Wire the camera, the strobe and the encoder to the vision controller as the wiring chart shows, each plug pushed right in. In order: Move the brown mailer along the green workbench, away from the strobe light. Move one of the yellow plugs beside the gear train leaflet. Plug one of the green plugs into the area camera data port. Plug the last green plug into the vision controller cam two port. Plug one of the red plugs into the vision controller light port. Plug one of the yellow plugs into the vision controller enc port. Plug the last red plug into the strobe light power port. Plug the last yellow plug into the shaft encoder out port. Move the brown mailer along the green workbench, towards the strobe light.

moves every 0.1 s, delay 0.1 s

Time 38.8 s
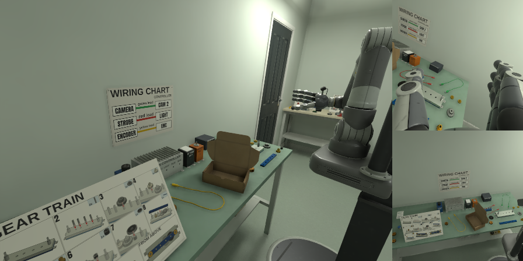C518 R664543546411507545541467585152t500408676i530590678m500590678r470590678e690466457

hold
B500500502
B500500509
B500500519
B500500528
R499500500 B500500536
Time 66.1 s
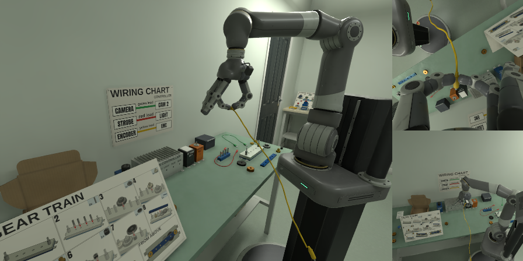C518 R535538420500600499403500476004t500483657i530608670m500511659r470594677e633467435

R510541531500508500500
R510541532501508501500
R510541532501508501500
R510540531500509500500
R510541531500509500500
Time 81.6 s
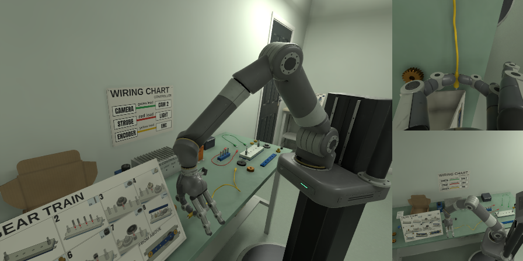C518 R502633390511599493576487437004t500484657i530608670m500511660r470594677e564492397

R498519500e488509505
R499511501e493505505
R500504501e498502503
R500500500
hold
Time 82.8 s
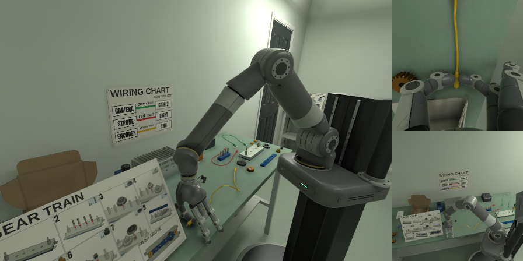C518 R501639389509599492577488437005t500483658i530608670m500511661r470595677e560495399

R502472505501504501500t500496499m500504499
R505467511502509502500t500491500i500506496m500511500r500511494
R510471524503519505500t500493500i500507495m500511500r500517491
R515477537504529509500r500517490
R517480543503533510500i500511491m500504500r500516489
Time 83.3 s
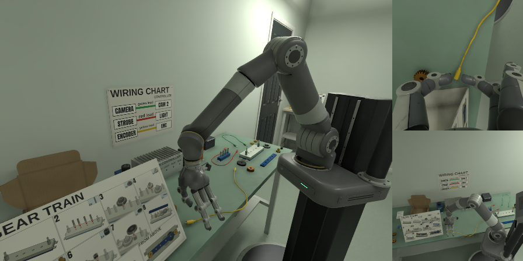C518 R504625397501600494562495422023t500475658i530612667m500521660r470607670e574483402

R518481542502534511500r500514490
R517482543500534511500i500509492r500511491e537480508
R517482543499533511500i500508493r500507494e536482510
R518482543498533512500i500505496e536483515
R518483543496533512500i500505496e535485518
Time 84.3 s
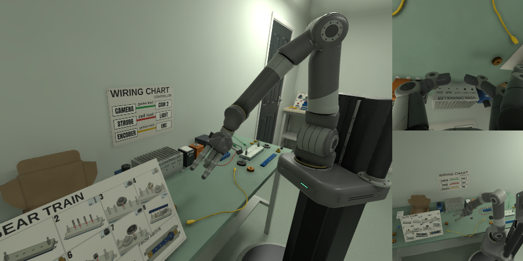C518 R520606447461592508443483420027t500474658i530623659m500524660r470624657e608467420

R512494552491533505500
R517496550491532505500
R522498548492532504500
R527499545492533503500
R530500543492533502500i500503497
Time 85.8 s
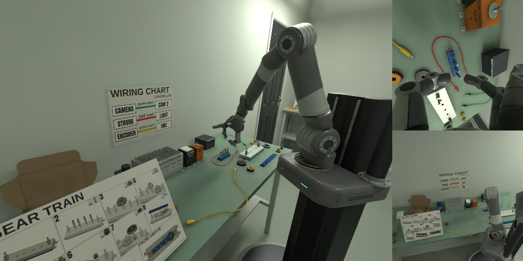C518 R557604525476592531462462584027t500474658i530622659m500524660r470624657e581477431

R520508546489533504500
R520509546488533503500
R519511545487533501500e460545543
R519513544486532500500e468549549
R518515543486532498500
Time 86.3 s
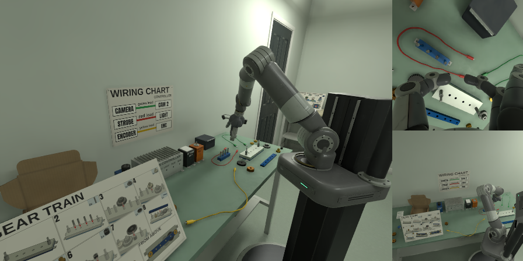C518 R567610550489598519524484596027t500474658i530622659m500524660r470624657e558500453

R518516542486531496500
R516515540486530495500
R515515538487528494500
R514514534490525493500
R512512530492523493500
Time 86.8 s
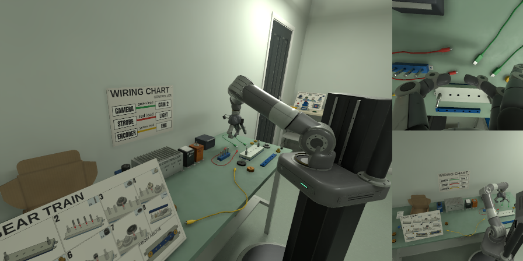C518 R577618572504600494573501569027t500474658i530622659m500524660r470624657e559528484

R511510527493521493500
R511510525494518493500
R509509522495515494500
R507508519495513495500
R505505512497508497500
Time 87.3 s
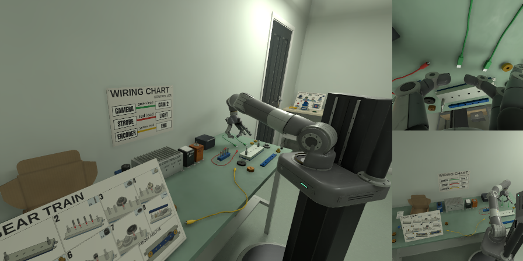C518 R582623585513597478592496538027t500474658i530622659m500524660r470624657e575547504

R502502504499503499500
hold
hold
hold
hold
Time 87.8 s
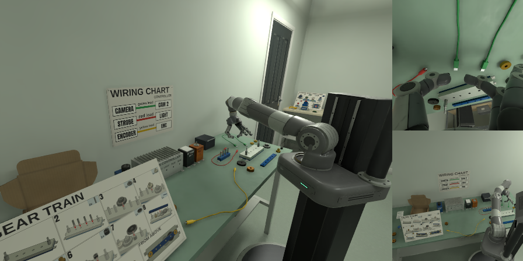C518 R583624587514596475594495533027t500474658i530622659m500524660r470624657e578549506

hold
R500500500
R500504500
R500514499
R500523498
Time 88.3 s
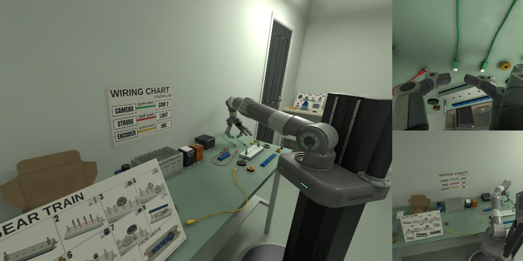C518 R583626587514596475594495534027t500474658i530622659m500524660r470624657e578550506

R500529499
R500529499
R500524499
R500515500
R500507500
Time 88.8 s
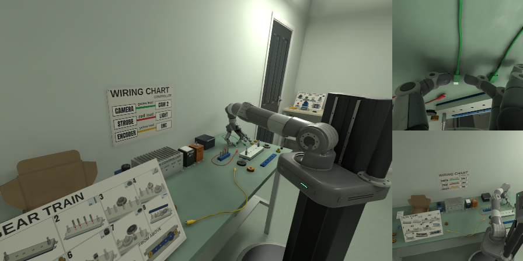C518 R583640586514596475594495534027t500474658i530622659m500524660r470624657e578557507

Re495503498
Rt500500501
hold
Rt500504501i500502498m500495500
hold
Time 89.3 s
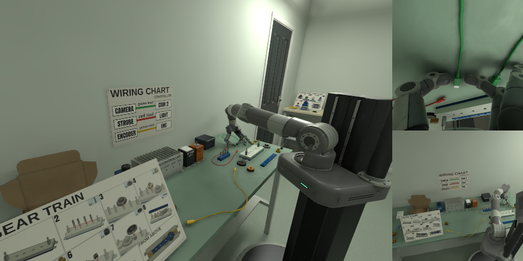C518 R583641586514596475594495534026t500474657i530622659m500524660r470624657e577557506

Rm500495500
Rt500503501m500495500
Rt500503501m500495500
Rm500495500
Rt500503501m500495500
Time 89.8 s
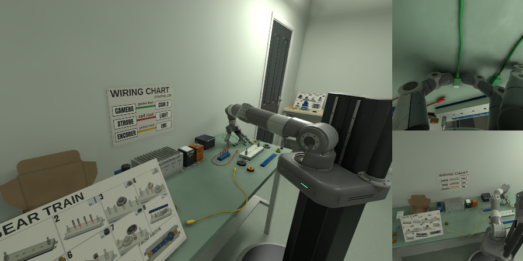C518 R583640586514596476594495534014t500479658i530622659m500516660r470624657e577557506

Rt500500499m500497498
Rt500504497i500499500m500490494r500496504
Rt500509495i500496503m500484490r500493506
Rt500511495i500493506m500482489r500493506
R500501499500500500500t500512495i500491507m500482490r500492506
R499501499i500491507r500492506
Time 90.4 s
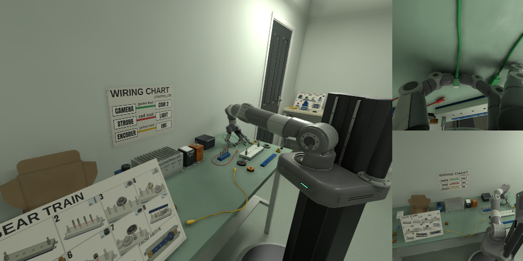C518 R583641587515596476594494534009t500481657i530619662m500513659r470618663e576557506

Ri500491507r500492506
Rm500481489r500492505
Ri500491507r500492505
R499497499r500492505
R499487499i500491506r500492505
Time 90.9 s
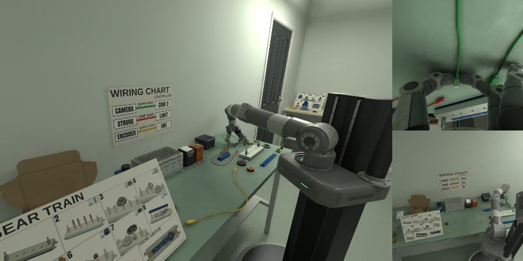C518 R583640587516596477594493534009t500481657i530616664m500513660r470606671e576557506

R499478499
R500474499t500508496i500496503m500485492
R500478500t500505498i500494504m500490495r500498501
R500489500t500504498i500494503m500491496
Ri500499501
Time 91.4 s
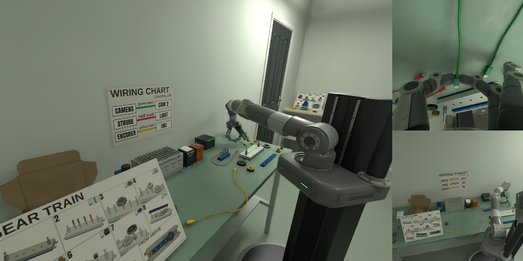C518 R583630587514596476594494534009t500481657i530605672m500514660r470599675e576551505

Ri500501499
R500500499i500499500
Ri500502499
hold
R500495500
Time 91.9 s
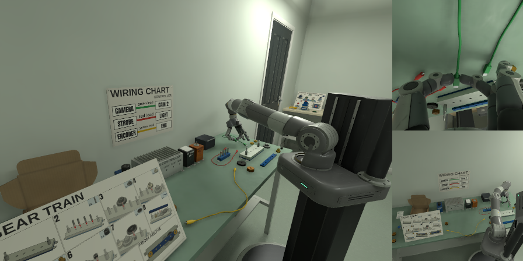C518 R583630586514596476594495534010t500481657i530601675m500514660r470599675e576551505

R500483500500499501500
R501468500502495502500e494482494
R502454500504489504500
R501444500506483505500
R502438501508479506500t500506497m500489494
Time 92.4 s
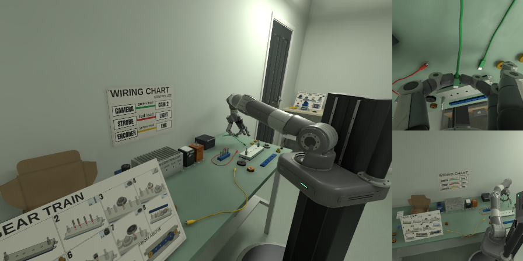C518 R583614587512598481590497545010t500481657i530606672m500514660r470599675e573537500

R503438500508478506500t500507497m500487493
R503438500508479504500t500509496m500485492
R502438501508479503500t500510495m500483490e503460477
R502437501509478503500t500511494m500482489e505462478
R502438500509478502500m500481488
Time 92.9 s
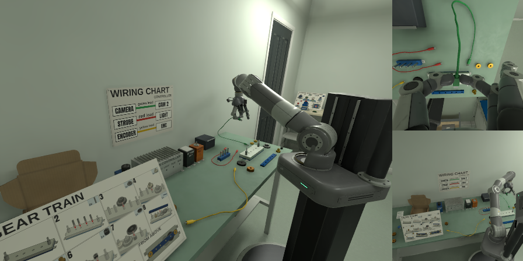C518 R584583588507600499567496574009t500481657i530606672m500513660r470599675e573516490

R503438500509478501500
R503438500510479500500
R503438501510479499500
R502438501510479499500
R503438501511479498500e516478484
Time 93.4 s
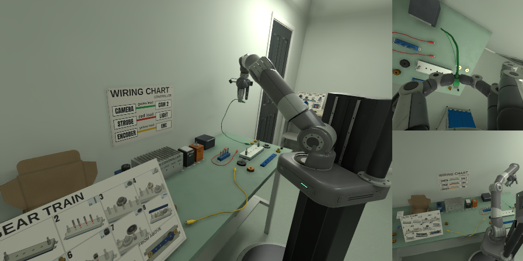C518 R586545589500598521527479594009t500481657i530606672m500513660r470599675e583494476

R503438501511479497500
R502438501511479496500
R502439501511480495500
R502439501512480495500
R501439500512480494500
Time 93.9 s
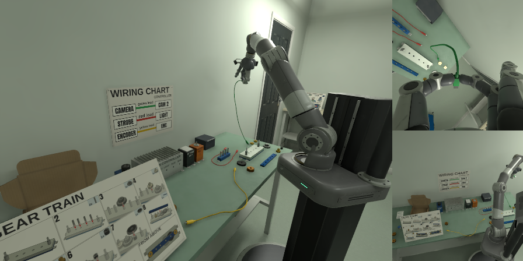C518 R587511590494591540487459590009t500481657i530606672m500513660r470599675e593485470

R500439498512480493500
R496441494512479492500
R489443486511478492500
R480450476509478492500
R471461467506479492500
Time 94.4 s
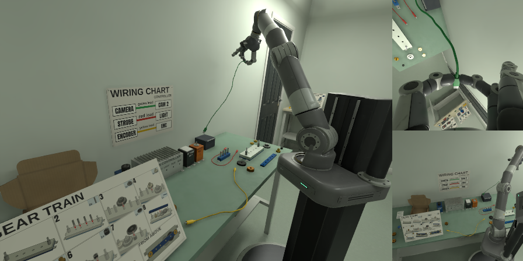C518 R584478585486582556447446566009t500481657i530606672m500513660r470599675e601481468

R464474460503481492500
R461486456501483494500
R460495454499484495500e492487463
R460499453497486496500
R459501454497487497500
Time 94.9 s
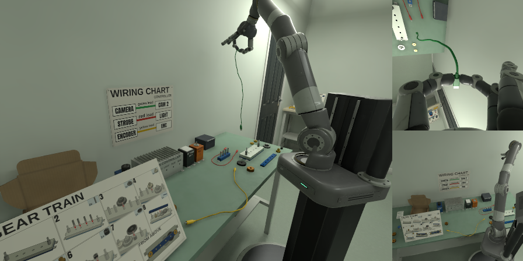C518 R564468562477582553422452541009t500481657i530606672m500513660r470599675e598474450

R459502454497486497500
R460501453497486497500
R460501453497486497500
R460504454498486497500
R461506454498486498500
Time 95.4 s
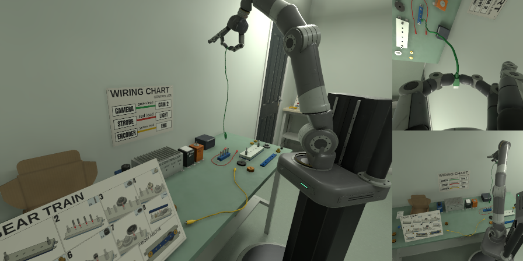C518 R541469536470585543411458520009t500481657i530606672m500513660r470599675e601470437

R463510453498486498500
R465518453497487498500
R469526455497488497500t500510495m500483490
R475533457497489497500t500511494m500481489
R480539459497491497500
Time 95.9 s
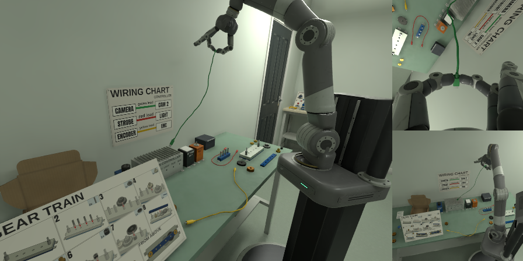C518 R522478510465588532407463499009t500481657i530606672m500513660r470599675e610467429

R485545463497493497500
R489550466497494496500
R493552469497495496500
R495553470496495496500
R496554471496495496500
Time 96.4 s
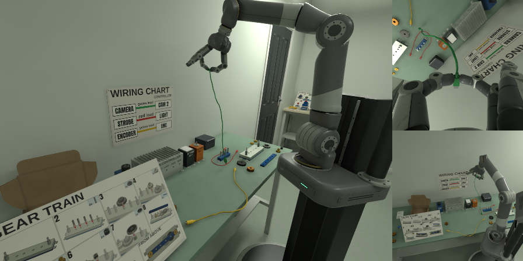C518 R516502492467591524406469490009t500481657i530606672m500513660r470599675e621466428

R495554471496496496500
R495554471496496496500
R496554471497496496500
R496554471497496497500
R495554472496495497500
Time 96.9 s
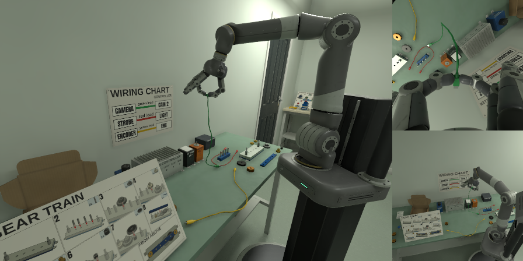C518 R514536474474595516404476484009t500481657i530606672m500513660r470599675e624466427

R492553471497494497500
R487552471498494497500
R483550470498493497500
R478548470499492498500
R473546471500491499500
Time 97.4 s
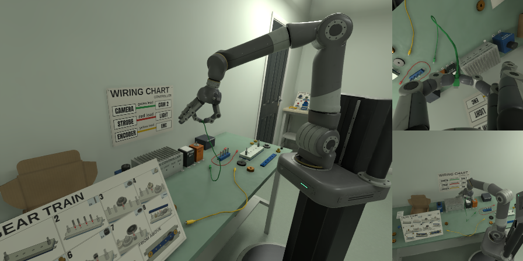C518 R509562460478597509405481475009t500481657i530606672m500513660r470599675e614466425

R468544471501491499500
R463540471502490499500e454513481
R460538472503489500500
R457535472504488501500
R455533473504488501500
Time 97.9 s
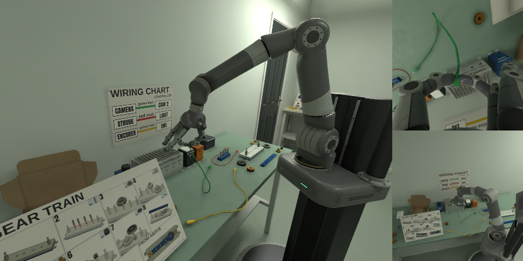C518 R489588442480598509412486455009t500481657i530606672m500513660r470599675e585475414

R454532473503488501500
R453533473504488501500
R453533473504488500500
R453533473504488500500
R454533473504488501500
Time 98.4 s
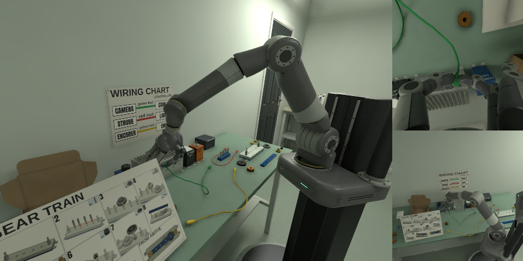C518 R464607426480597512423491436009t500481657i530606672m500513660r470599675e561492406

R456532475504488501500
R462532481503490501500
R470531489502493501500
R481527498
R490520504
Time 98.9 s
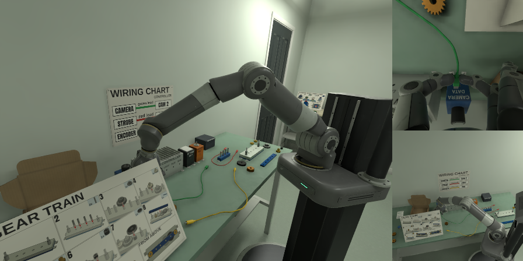C518 R445625416478597514435496424009t500481657i530606672m500513660r470599675e546511402

R496509504
Rt500510495m500482490
R500499500t500507497i500501499m500488494r500499500
Rt500504498m500492496
Rr500499500
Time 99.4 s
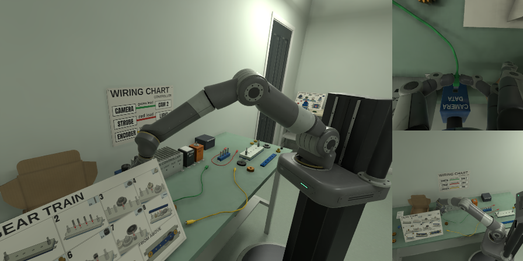C518 R443629417477596513435495424009t500481657i530606672m500513660r470598675e544513403

Rm500491495r500498501
Ri500505497r500497501
R498500501
R494501505498500501500
R491502509497500501500
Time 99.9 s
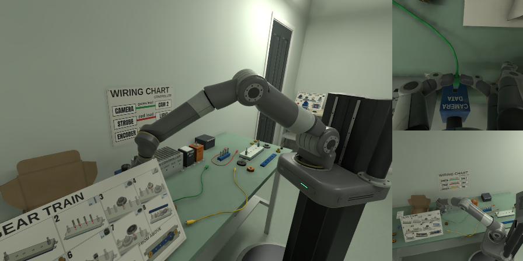C518 R442629418477596512436494424010t500481657i530607671m500514660r470594677e544513404

R491501510497500500500t500505498m500490495
R492501507498500500500m500491495
R495500504
R496500503
R496500504
